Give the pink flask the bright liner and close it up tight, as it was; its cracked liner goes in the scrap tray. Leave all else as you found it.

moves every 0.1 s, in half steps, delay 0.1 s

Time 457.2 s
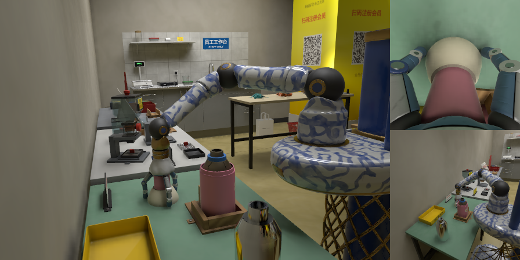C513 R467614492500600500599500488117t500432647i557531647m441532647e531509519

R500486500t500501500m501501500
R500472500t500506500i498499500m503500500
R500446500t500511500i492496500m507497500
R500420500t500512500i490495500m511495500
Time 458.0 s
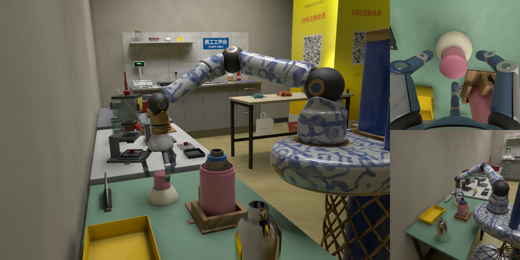C513 R467586492500600500599500489086t500446647i543525647m457525647e537492520

R526404480t500507500i490494500m510494500e531440501
R537408472t500508500i495497500m509495500e535438498
R544414467t500511500i495497500m505498500e537438494
R548418464t500512500i496498500m503498500e538440493
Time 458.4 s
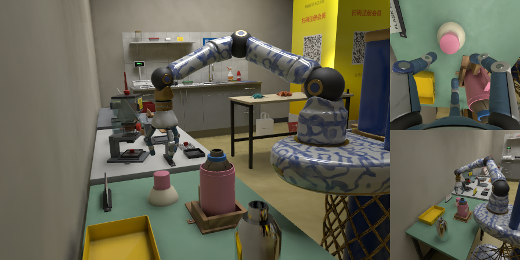C513 R473568487499600500599501489067t500454647i535520647m466519647e542481520

R558426458501500498500t500504499i492496498m506496498e540442492
R565440453t500502500i498499500m501499500
R574458444t500502500
R579476440
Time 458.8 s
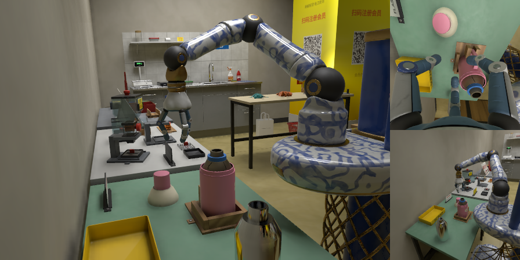C513 R486554478499600501599501489055t500462647i530517646m470517646e552468518

R582488439
R582496437
R579500440
R571500447
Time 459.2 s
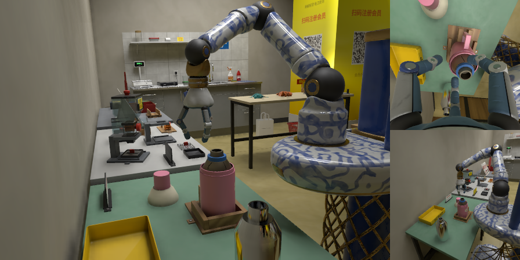C513 R503551464499600501599501489055t500464647i531518647m469518647e559459514

R553500460
R534500475e507496499
R515500488e502504505
Re500504504
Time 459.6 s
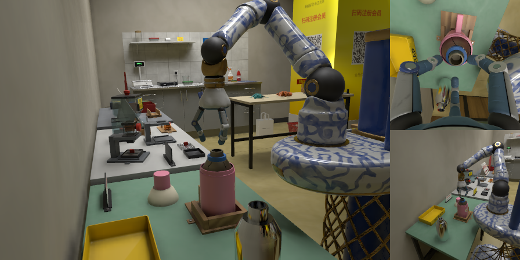C513 R513551457500600501599501489055t500464647i531518647m469518647e563454511

hold
hold
hold
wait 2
R501510503t500505500i495497500m505498500
